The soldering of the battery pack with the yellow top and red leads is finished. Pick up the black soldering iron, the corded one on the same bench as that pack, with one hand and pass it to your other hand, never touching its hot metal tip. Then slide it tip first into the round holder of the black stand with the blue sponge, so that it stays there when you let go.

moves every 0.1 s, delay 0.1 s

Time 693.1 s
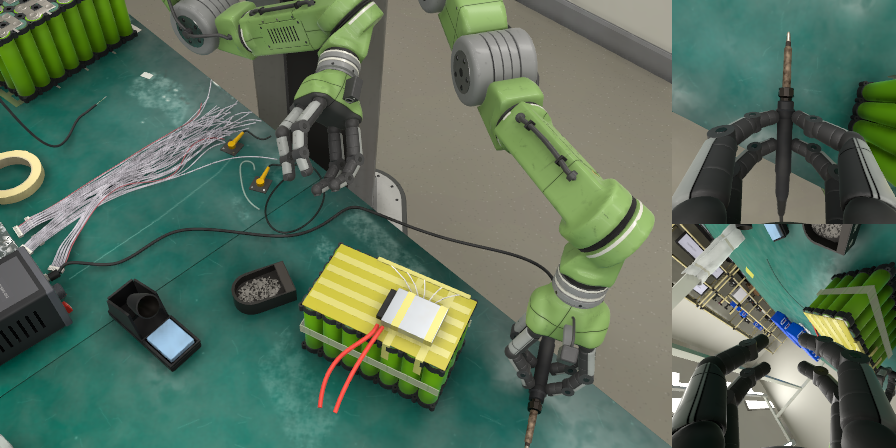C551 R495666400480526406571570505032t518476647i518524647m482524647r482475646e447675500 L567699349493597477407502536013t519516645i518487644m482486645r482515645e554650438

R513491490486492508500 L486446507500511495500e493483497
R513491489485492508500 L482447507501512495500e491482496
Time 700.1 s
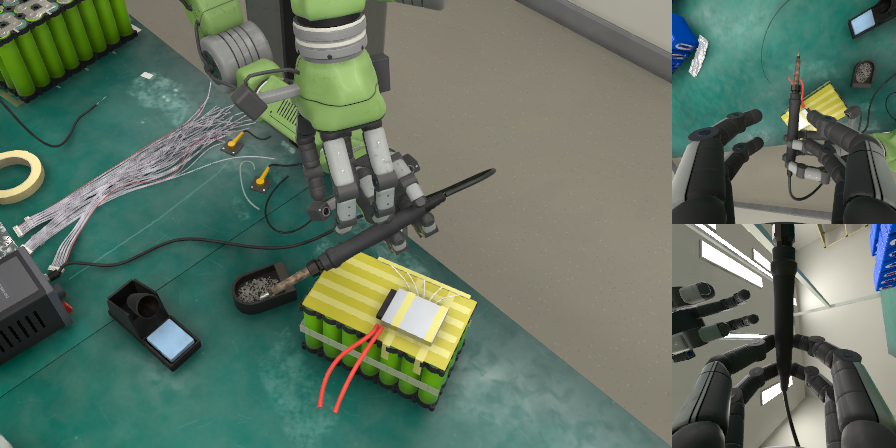C551 R516641361517454413541584464012t519486645i518515645m482512644r482488644e460677478 L502625355509595471466531589049t519533647i518468646m482468646r482532646e519605437

R465514489509511493500 L497498499
R465516489510512492500 L499498501499500500500
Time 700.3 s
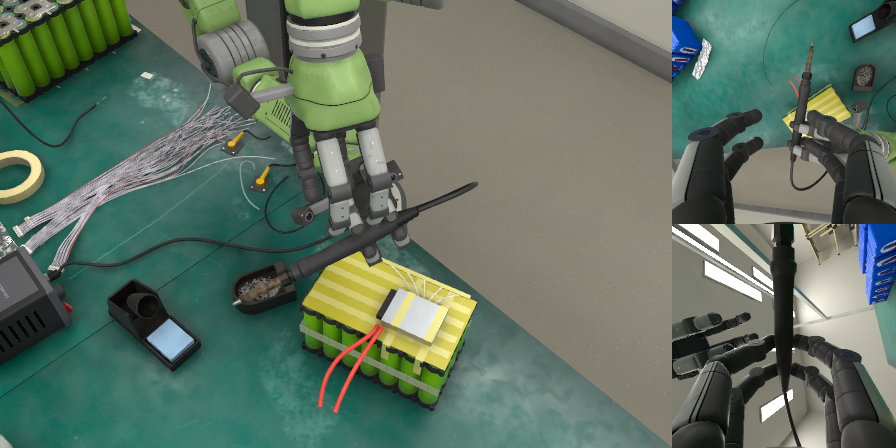C551 R508644358508459409543584466012t518486645i518515645m482512644r482488644e459677479 L501625355508595470466531589049t519533647i518467646m482467646r482532646e518605437

R467517489510513492500
R468518490511513492500
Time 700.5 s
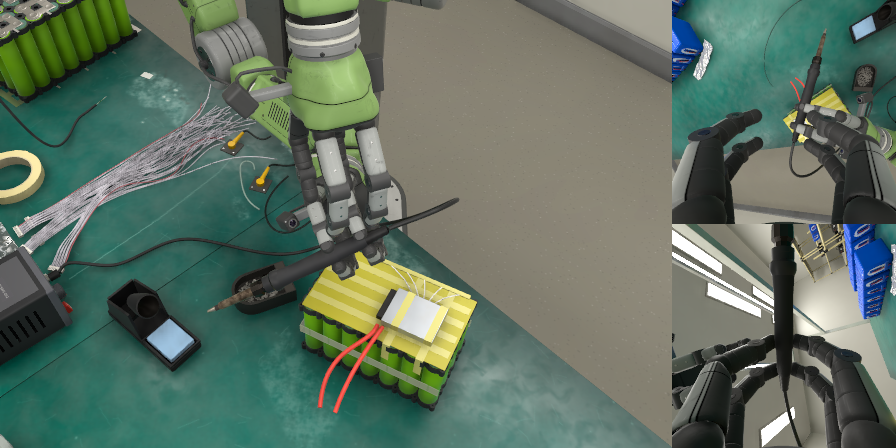C551 R500648356497466406545583468012t518486645i518515645m482512644r482488644e459676479 L501625355509595469466532588049t519533647i518467646m482467646r482532646e518605437

R470518490511512492500
R472518491510512493500
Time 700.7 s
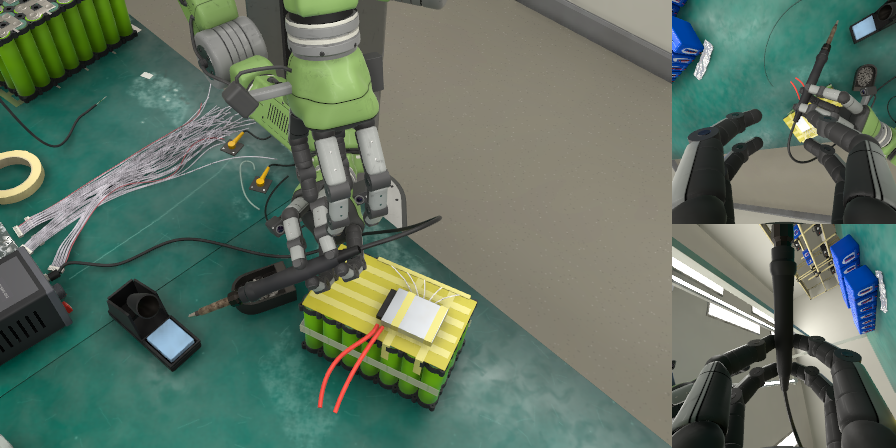C551 R493653353487474404547583471012t518486645i518515645m482512644r482488644e459675478 L501625355509595469466532588049t519533647i518467646m482467646r482532646e518605437

R474518493510512493500
R477517494510512492500
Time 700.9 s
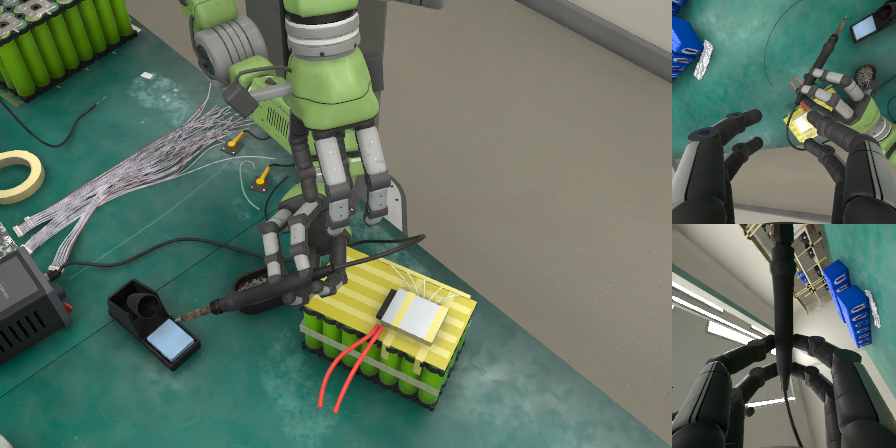C551 R487657352477482404549583473012t518486645i518515645m482512644r482488644e460674477 L501625355509595469466532588049t519533647i518467646m482467646r482532646e518605437

R478517495511512492500
R479516496511512492500
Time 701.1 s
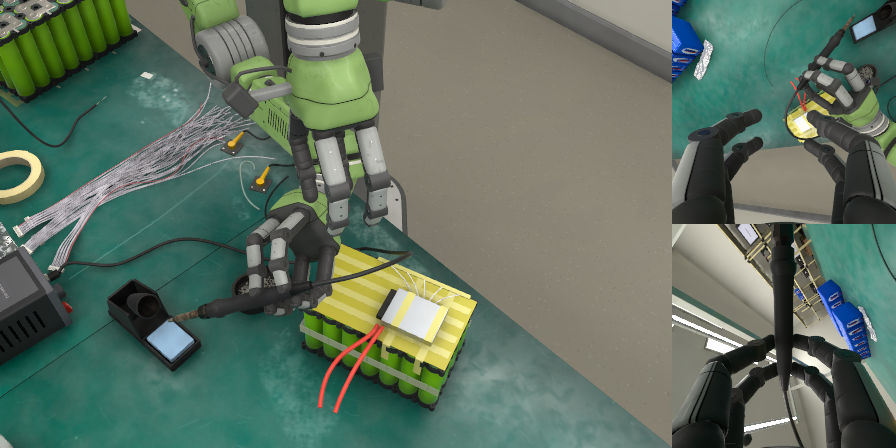C551 R482661350468491406552582475012t518486645i518515645m482512644r482488644e461673475 L501625355509595469466532588049t519533647i518467646m482467646r482532646e518605437

R480515498510512492500
R482513500510512493500
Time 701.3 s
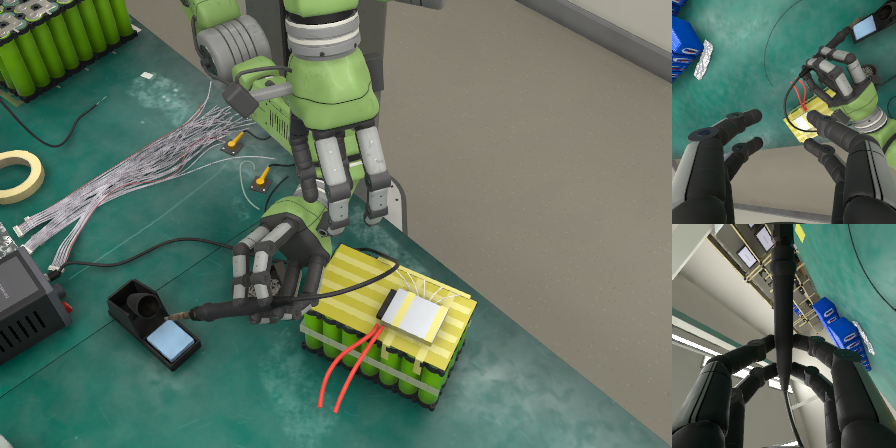C551 R478665350460500408555580476012t518486645i518515645m482512644r482488644e462671473 L501625355509595469466532588049t519533647i518467646m482467646r482532646e518605437

R485510501509510494500
R487509502506507496500
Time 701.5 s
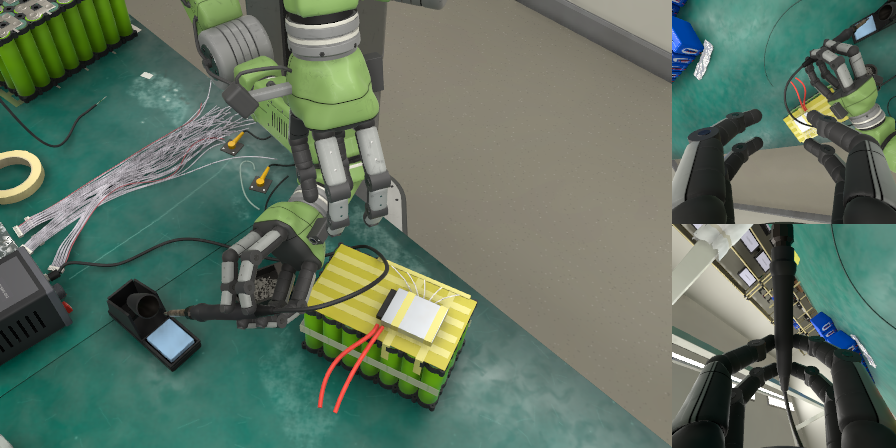C551 R474668350453508412556579477012t518486645i518515645m482512644r482488644e463670471 L501625355509595469466532588049t519533647i518467646m482467646r482532646e518605437

R487508503503504498500
R489506503501502499500
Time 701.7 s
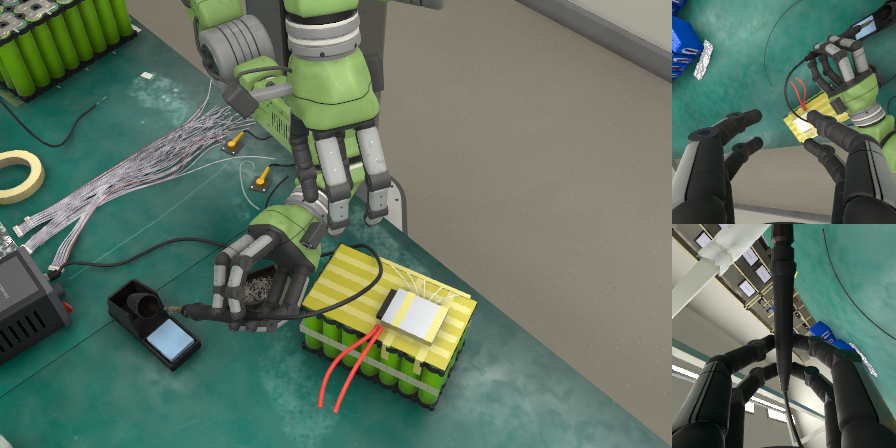C551 R471670350451511414557579477012t518486645i518515645m482512644r482488644e462670470 L501625355509595469466532588049t519533647i518467646m482467646r482532646e518605437

hold
hold
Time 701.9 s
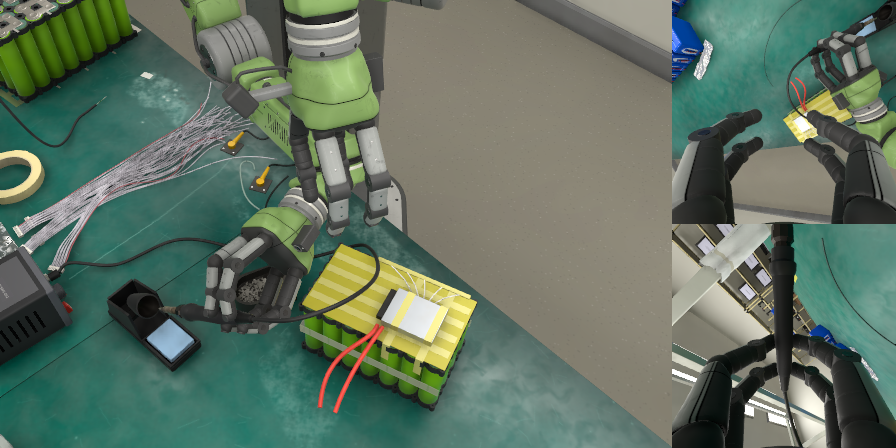C551 R470671351450511414557579477012t518486645i518515645m482512644r482488644e462670471 L501625355509595469466532588049t519533647i518467646m482467646r482532646e518605437

R500499501
hold
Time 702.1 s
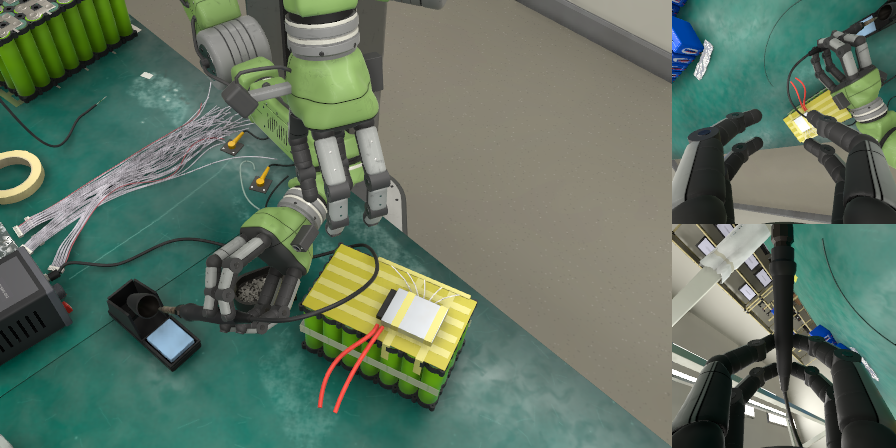C551 R470671351450511414557579477012t518486645i518515645m482512644r482488644e462670471 L501625355509595469466532588049t519533647i518467646m482467646r482532646e518605437

R498501502
R493505504501501500500
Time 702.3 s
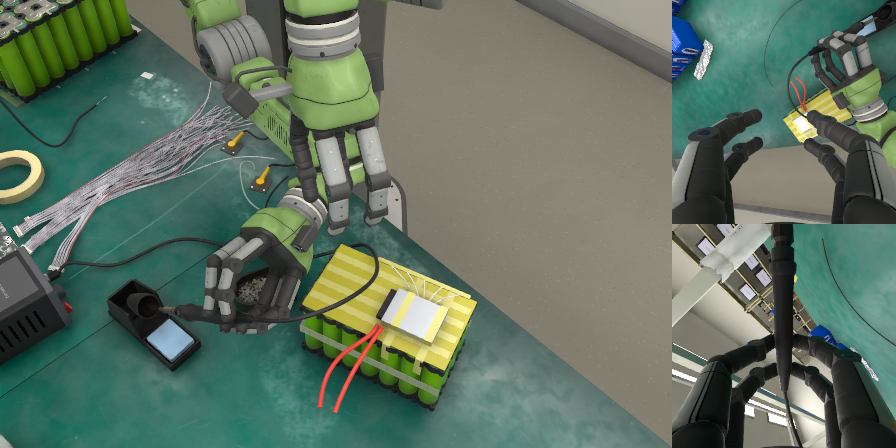C551 R470671351450511414557579477012t518486645i518515645m482512644r482488644e461670471 L501625355509595469466532588049t519533647i518467646m482467646r482532646e518605437

R488510505502502500500
R483514506503503500500
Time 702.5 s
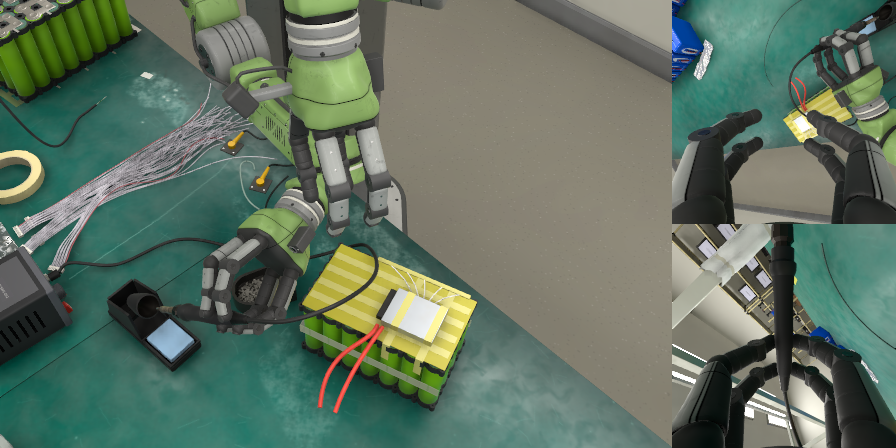C551 R467673352449512415557579477012t518486645i518515645m482512644r482488644e460671472 L501625355509595469466532588049t519533647i518467646m482467646r482532646e518605437

R480517508503503501500
R480517510503502501500
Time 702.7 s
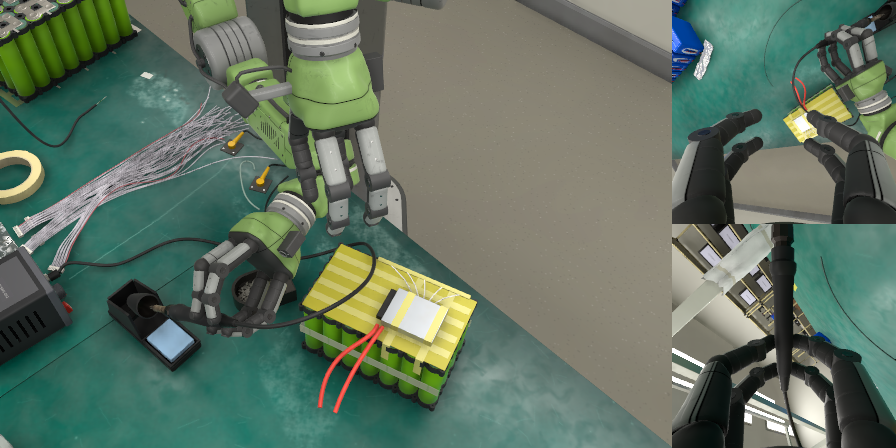C551 R463677353447514416556580478012t518486645i518515645m482512644r482488644e459672473 L501625355509595469466532588049t519533647i518467646m482467646r482532646e518605437

R481517512502502500500i500467481r500526486
R481516512502503500500
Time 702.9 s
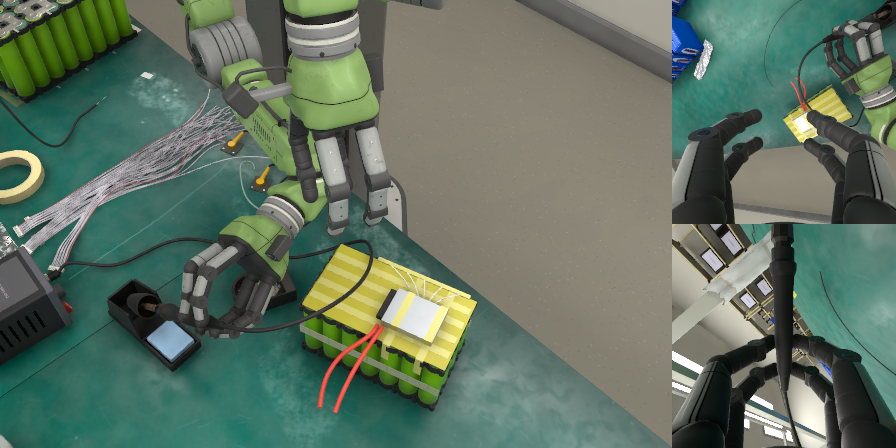C551 R459681355446516417556580479012t518486645i518515645m482512644r482488644e457674476 L501625355509595469466532588049t519533647i518467646m482467646r482532646e518605437

R483515511
R485513510501502500500
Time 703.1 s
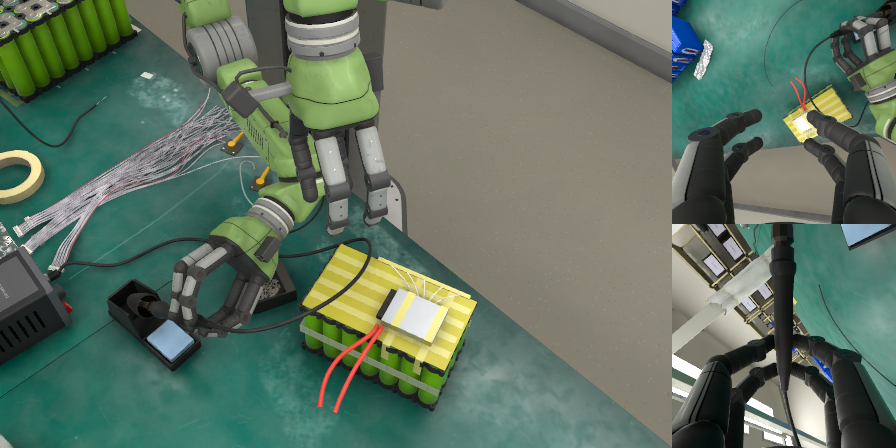C551 R455685358445517418555581479012t518486645i518514645m482512644r482488644e455675478 L501625355509595469466532588049t519533647i518467646m482467646r482532646e518605437

R488511509501501500500
R491508508
